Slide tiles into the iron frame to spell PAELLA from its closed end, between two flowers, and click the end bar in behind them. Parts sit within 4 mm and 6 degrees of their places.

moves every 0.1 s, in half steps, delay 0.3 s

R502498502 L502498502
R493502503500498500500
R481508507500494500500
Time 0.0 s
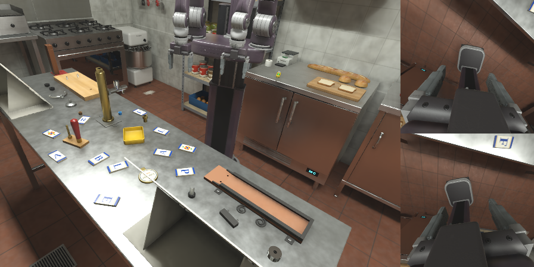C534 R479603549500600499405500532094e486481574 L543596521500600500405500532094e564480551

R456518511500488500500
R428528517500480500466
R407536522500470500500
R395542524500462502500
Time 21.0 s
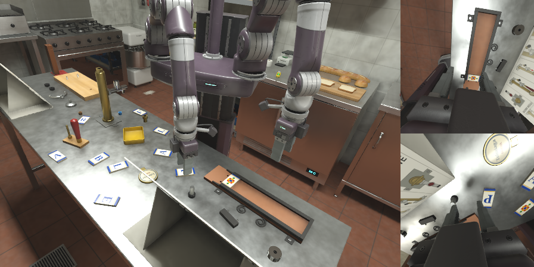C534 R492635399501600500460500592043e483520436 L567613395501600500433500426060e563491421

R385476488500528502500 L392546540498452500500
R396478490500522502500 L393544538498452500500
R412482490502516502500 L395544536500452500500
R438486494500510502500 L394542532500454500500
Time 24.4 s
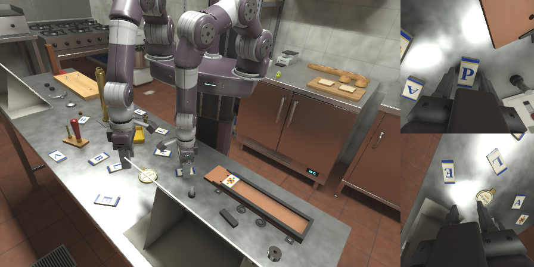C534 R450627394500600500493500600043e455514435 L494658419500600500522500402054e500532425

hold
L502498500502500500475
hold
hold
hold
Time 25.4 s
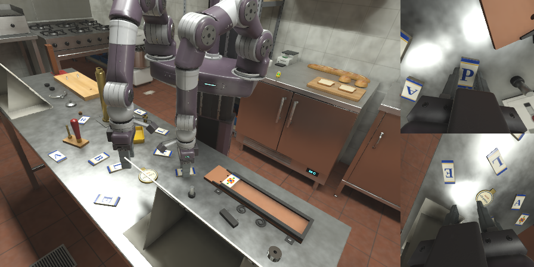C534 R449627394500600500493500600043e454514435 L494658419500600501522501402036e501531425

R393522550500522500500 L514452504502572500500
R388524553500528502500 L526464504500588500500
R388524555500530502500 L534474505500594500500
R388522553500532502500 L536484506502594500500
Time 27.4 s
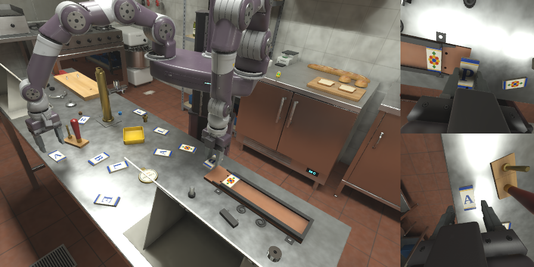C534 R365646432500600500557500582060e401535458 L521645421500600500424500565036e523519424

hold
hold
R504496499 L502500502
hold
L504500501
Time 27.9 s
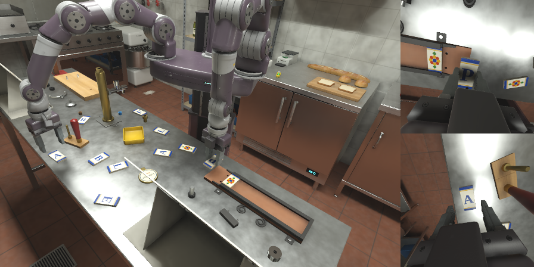C534 R365646432500600500557500582060e401535458 L521645421500600500425500566036e523518424

hold
hold
L507504497
L513510492500502500500e506512485
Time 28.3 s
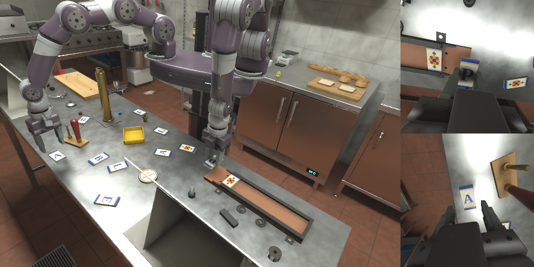C534 R366645432500600500557500582060e401535458 L521645421500600500425500566036e523519424

L521522485e507524471
L523534483498502500500e508534465
Re498502500 L516536488e506538477
L509532495
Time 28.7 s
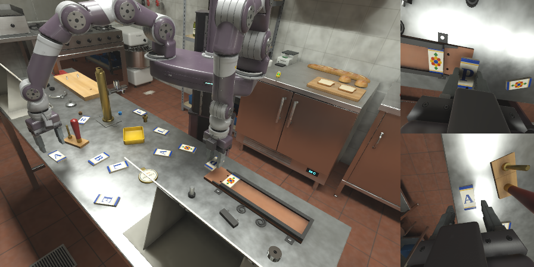C534 R366645432500600500557500582060e401535458 L523647420500600501425500566036e524520423

L504522501
L504514503500500500510
L502504502500500500507
L502500500
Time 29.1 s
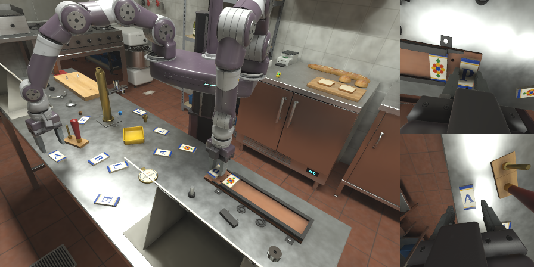C534 R366645432500600500557500582060e401534458 L525655417500600500425500567036e525528417

L507498495
L516500488
L528500478
L537500469
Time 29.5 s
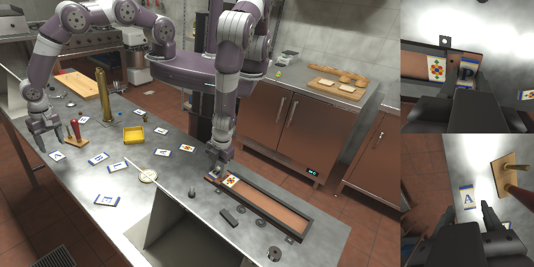C534 R366645432500600500557500582060e401534458 L525656417501600500425500567043e525529417

L542498462
L544498463
L535498471
L523500483
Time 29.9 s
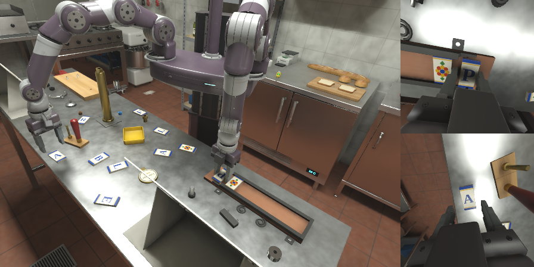C534 R366645432500600500557500582060e401535458 L531656412500600500426500567043e531529414

L511500494
hold
hold
hold
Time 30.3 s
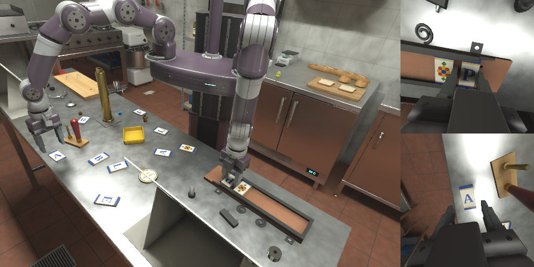C534 R366645432500600500557500582060e401535458 L538656406500600500426500567043e538529411

hold
R504508503500500500494 L502498500
R503520505
R505534505
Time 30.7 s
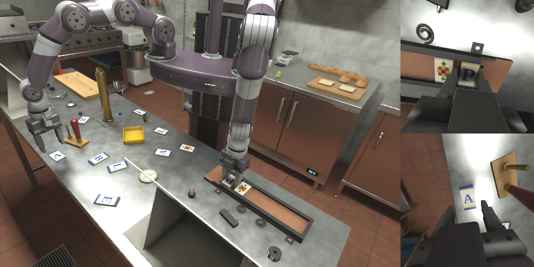C534 R366645432500600500557500582060e401534458 L538656406501600500425500567043e539529410

R505544505
R503544505
R502536502
R502524502
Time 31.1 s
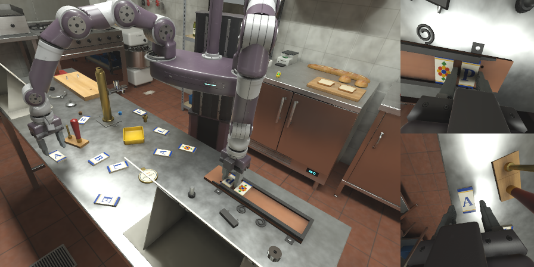C534 R366651432501600500557500582054e401538458 L538656406501600500426500567043e539529410

R502514502
hold
hold
hold
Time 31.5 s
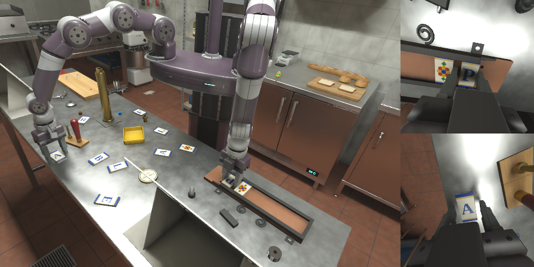C534 R366658432501600500557500582054e400545457 L538656406501600500425500567043e539529410

R502498500502500500475
hold
hold
hold
R502492502 L502494502
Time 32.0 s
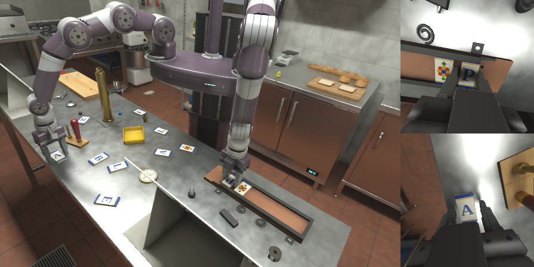C534 R366659432500600501557499582036e400546457 L538656406501600500425500567043e539529410

R502484502 L502486502
R508464501500498500504e502492500 L508468499500496502500e508470499
R520438499500496500500 L519444495500490502500
R551428496498488502500 L545434485500480500500
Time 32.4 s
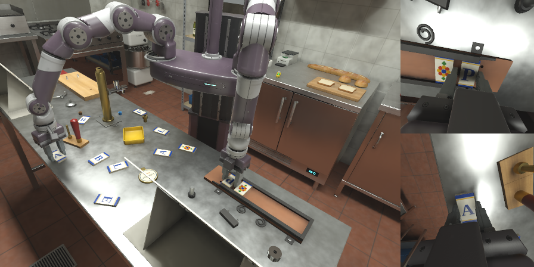C534 R366658432500600501557499582036e400546457 L538655406501600500425500567043e539529410

R594442497500480500500 L577440474500470500500
R624460496500474500500 L601446465500462500500
R637476493500470498500 L612452461500458500500
R637484493500466498500 L614456459500456500500
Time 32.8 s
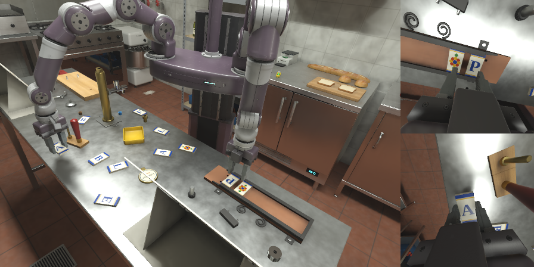C534 R373647432499600500552501585036e404535457 L544644404500600500419500559043e543519412

R635486493500464498500 L612458459502458500500
R634488495500462498500 L603460464500462498500
R634488495500460498500 L590464470500470498500
R634488495500458498500 L570472479500480498500
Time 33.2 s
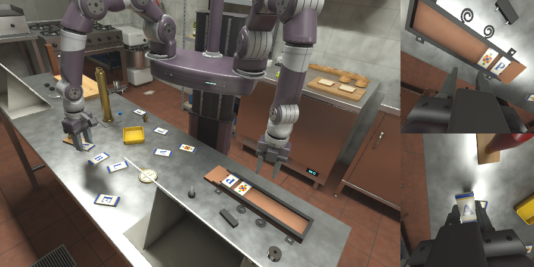C534 R401642430499600500532500595036e417523452 L567634396499600499405500532043e561511414

R634490495500456498500 L547482487500490498500
R634494495500456498500 L525490494500494498500
R634498495500456498500
R634502495501458496500
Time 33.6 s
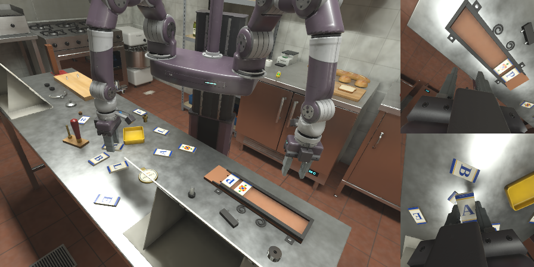C534 R429640428499600500504500600036e435517446 L584627390500600500401500514043e572507417

R632506495501458496500
R632508495500458498500
R635508493500458498500
R635508493498460498500 L500498502
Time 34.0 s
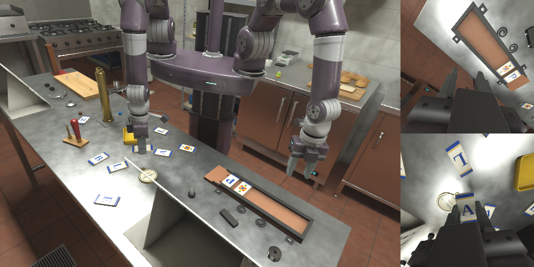C534 R461640426499600500469499595036e461515441 L586627389500600500401500512043e573507417

R634510495498462498500
R635510493500466498500
R633510493500468498500
R623510493501472496500
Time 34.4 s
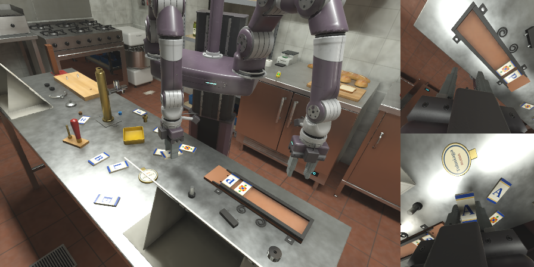C534 R485642425499600500446499584036e478517442 L586627389500600500401500512043e573507417

R608508495501478496500
R582506497500486498500
R555502499498492498500
R530500501498496498500
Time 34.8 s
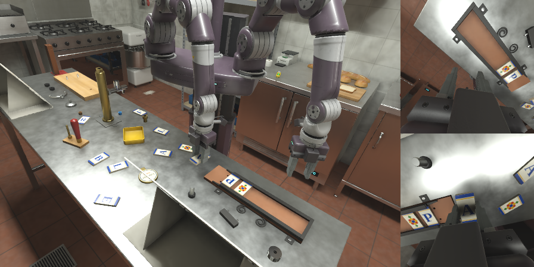C534 R512644423499600501429499571036e496522445 L586627389500600500401500512043e573507417

hold
hold
hold
hold
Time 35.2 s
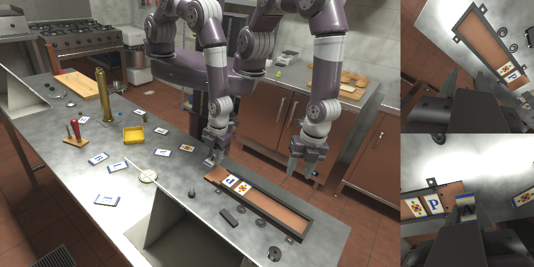C534 R522645423500600500426500567036e504526447 L586627389500600500401500512043e573507417

hold
R497500504 L495496503
R495500503
hold
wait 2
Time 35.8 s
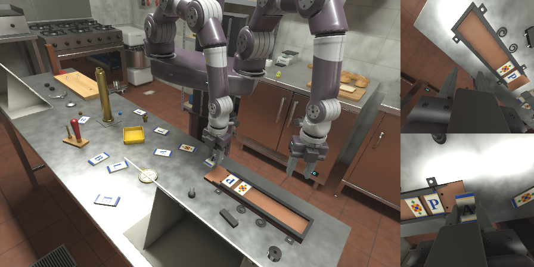C534 R522645423500600500426500567036e504526447 L585627389500600500401500512043e573507417

R505504495500498500500
R512510488
R517522480
R520532477
R517536482e517538482 Le502502502
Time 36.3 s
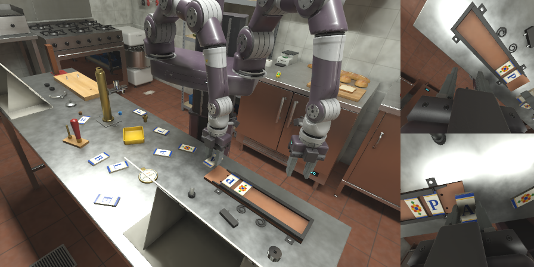C534 R522646422500600500425500567036e504526447 L585627389500600500401500512043e573507417

R507532493
R502524498
R500514502498500500510
R499506504500500500507
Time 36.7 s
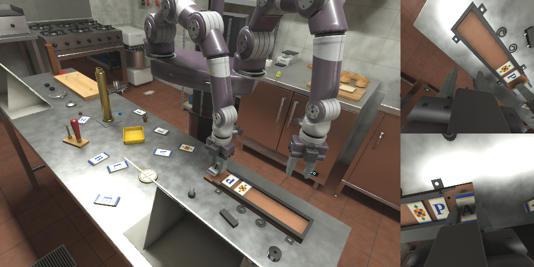C534 R526652417500600501425499566036e506534444 L585627389500600500401500512043e573507417

hold
R498498502
R500498500
R505498497
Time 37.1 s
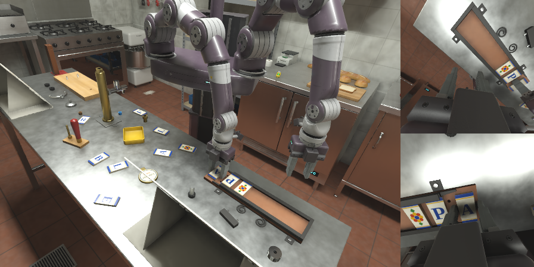C534 R527656417500600500425500566046e507537443 L585627389500600500401500512043e573507417

R511498492
R524496479
R535496469
R542498464
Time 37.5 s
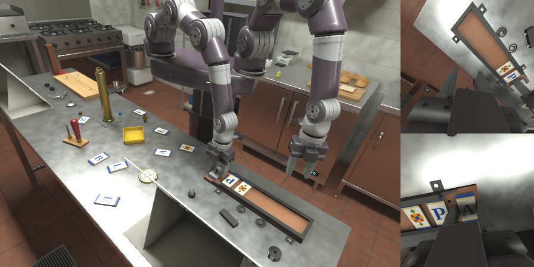C534 R527656416500600501425499566043e507538443 L585627389500600500401500512043e573507417

R544500465
R535500473
R521498483
R509498493
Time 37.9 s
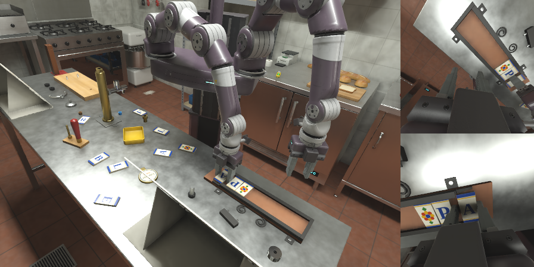C534 R534656411500600501425499566043e509542443 L585627389500600500401500512043e573507417

R502498498
hold
hold
R498490502
